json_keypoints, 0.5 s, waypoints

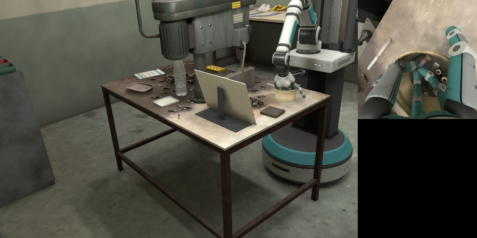R 460 127 29, -44 -12 -89, 90 -14 -42, 6, tips 0 -11 146, 90 -29 144, 6 9 146, -7 9 146, -89 -29 145. Base. Camera 1956 1125 728, -54 -73 -42, -77 63 -9
{"arm": {"points": [512.0, 142.1, 135.8, 447.9, 129.1, 34.4, 471.2, 125.5, 23.5], "thumb": [0.0, -11.3, 145.8], "index": [90.4, -29.3, 144.1], "middle": [5.9, 8.9, 146.0], "ring": [-6.8, 8.6, 146.1], "little": [-88.9, -29.0, 144.9]}, "base": [0.0, 0.0, 0.000]}

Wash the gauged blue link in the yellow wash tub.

{"arm": {"points": [512.9, 142.0, 133.7, 450.5, 130.2, 31.4, 468.3, 126.3, 23.0], "thumb": [-1.0, 1.8, 138.0], "index": [89.0, -28.5, 144.9], "middle": [-0.9, -0.4, 139.6], "ring": [0.2, -1.2, 139.2], "little": [-89.0, -29.0, 144.9]}, "base": [0.5, 0.5, 0.000]}
